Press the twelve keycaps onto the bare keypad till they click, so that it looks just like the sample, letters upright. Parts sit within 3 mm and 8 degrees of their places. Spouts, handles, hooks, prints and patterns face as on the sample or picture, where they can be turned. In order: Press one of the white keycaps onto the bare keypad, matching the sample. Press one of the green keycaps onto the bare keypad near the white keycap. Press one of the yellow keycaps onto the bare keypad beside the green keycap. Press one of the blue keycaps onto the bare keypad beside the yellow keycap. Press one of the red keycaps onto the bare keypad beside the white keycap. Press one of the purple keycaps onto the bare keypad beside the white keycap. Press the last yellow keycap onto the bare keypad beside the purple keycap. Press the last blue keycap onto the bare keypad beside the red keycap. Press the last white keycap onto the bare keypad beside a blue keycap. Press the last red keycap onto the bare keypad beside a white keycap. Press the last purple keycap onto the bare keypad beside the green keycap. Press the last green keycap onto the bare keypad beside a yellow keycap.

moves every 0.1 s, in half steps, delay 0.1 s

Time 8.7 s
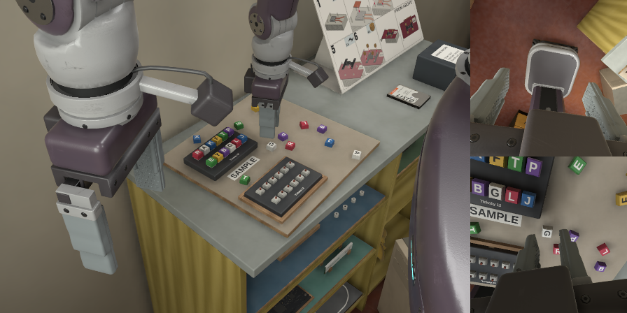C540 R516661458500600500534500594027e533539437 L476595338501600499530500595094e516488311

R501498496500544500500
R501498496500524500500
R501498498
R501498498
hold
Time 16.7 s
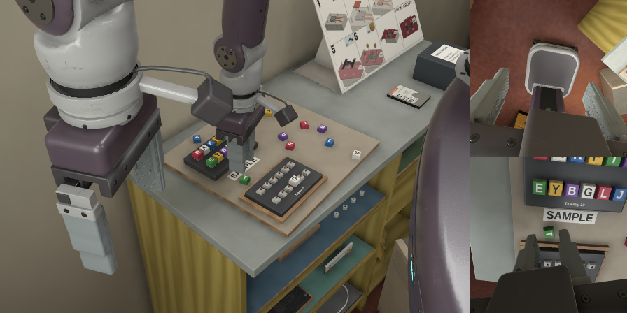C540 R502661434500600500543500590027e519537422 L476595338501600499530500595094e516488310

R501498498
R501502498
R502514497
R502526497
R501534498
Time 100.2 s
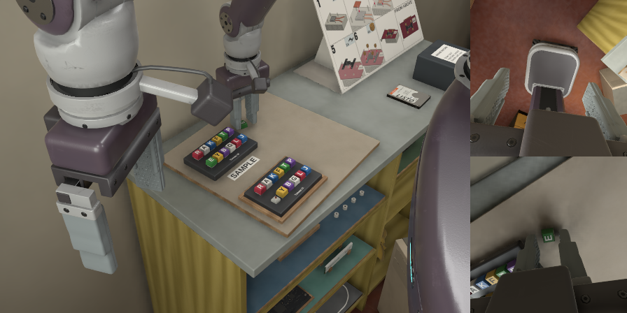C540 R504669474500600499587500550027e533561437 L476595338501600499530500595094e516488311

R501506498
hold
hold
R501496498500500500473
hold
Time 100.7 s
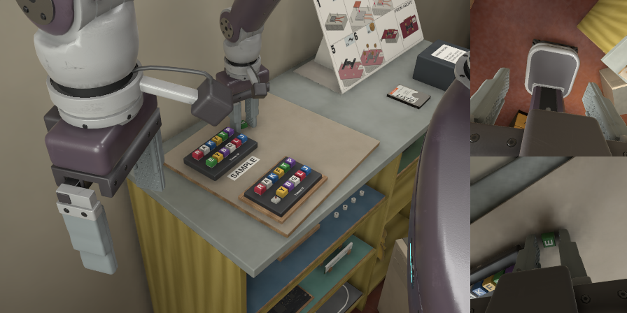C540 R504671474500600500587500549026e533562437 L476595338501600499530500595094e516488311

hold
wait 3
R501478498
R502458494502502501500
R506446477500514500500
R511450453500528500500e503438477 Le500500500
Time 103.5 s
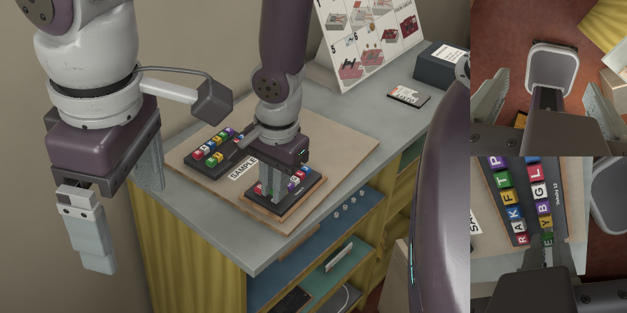C540 R516663416500600500576500435014e528537408 L476595338501600499530500595094e516488311

R500516500
R501512498
R501506498
hold
hold
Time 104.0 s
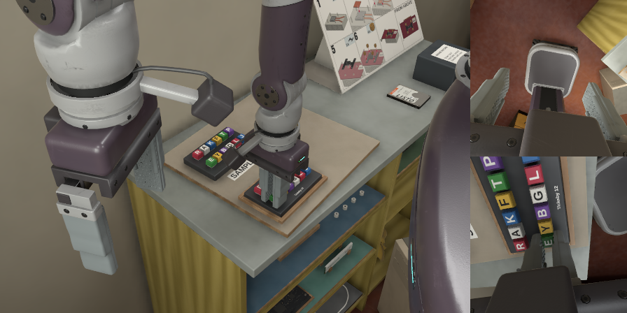C540 R516666416500600500576500435014e527540409 L476595338501600499530500595094e516488311

hold
R501508498
R501514498
R501520498
R501524498
R501524498
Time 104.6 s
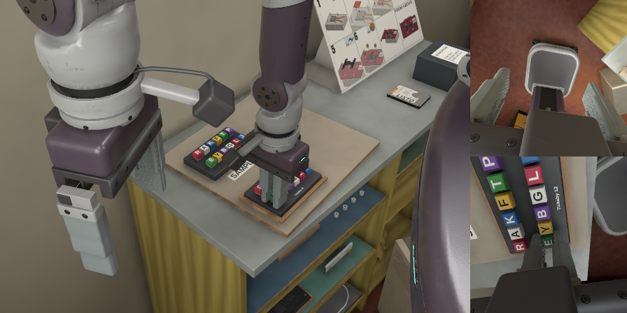C540 R516666416500600500576500435014e527541409 L476595338501600500530500595094e516488311

hold
hold
R501512498
R501502498498500499510
R501500498498500499509
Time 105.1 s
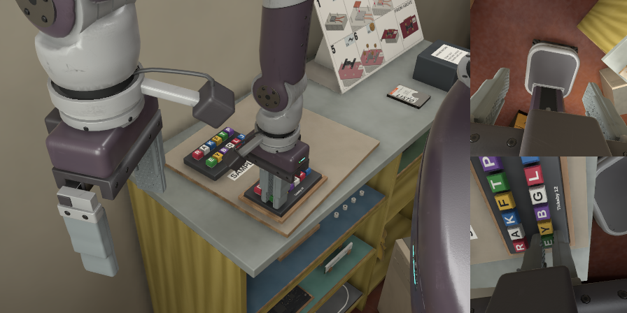C540 R516666416500600500576500435019e527541409 L476595338501600500530500595094e516488311

R501496498
hold
hold
hold
hold
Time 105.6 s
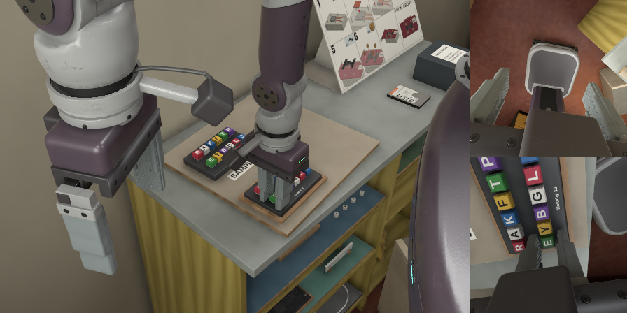C540 R516666416500600500576500435023e527540409 L476595338501600499530500595094e516488311

hold
hold
hold
R501482498
R500466500
R500446503
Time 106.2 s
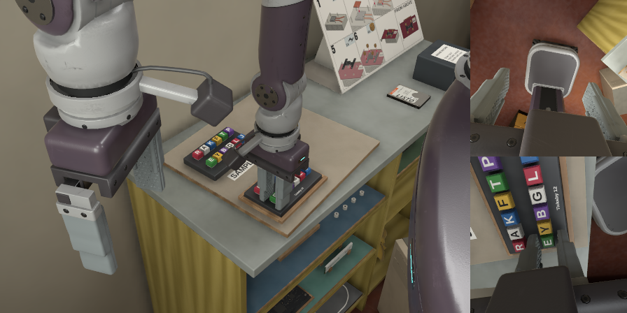C540 R516665416500600500576500435023e527539409 L476595338501600499530500595094e516488311

R501434506500500500538
R500426510
R498424516500500500540
R498426519501500498533
R498432519
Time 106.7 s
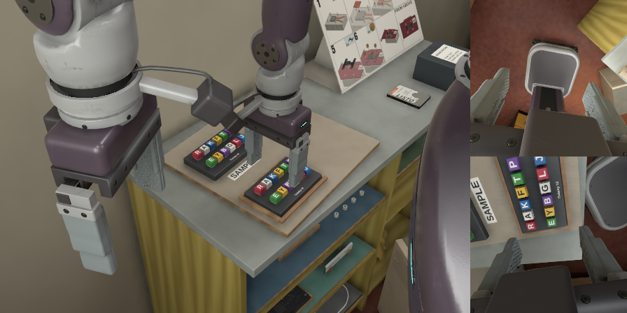C540 R515649418499600500576500435075e533524407 L476595338501600499530500595094e516488311

R499444514
R500458510500500500500
R502478504
hold
R500498500
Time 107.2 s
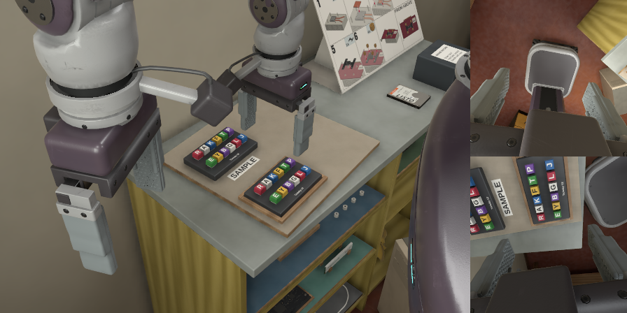C540 R515636421500600500576500435094e538514406 L476595338501600499530500595094e516488311

hold
hold
hold
hold
hold
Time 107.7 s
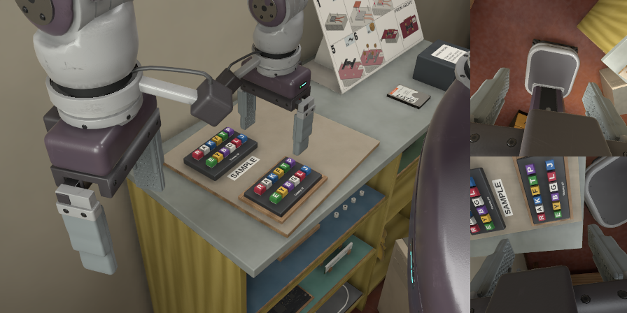C540 R515636422500600500576500435094e537514406 L476595338501600499530500595094e516488311

hold
hold
hold
hold
hold
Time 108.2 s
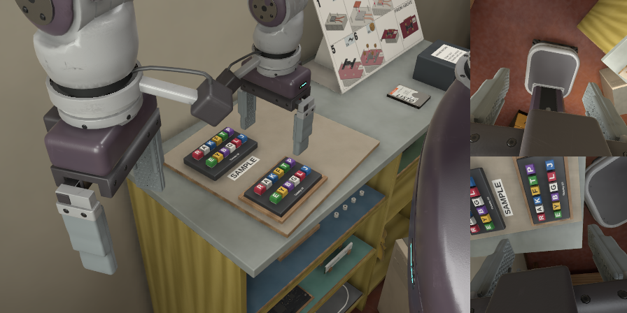C540 R515636422500600500576500435094e537514406 L476595338501600499530500595094e516488311

done
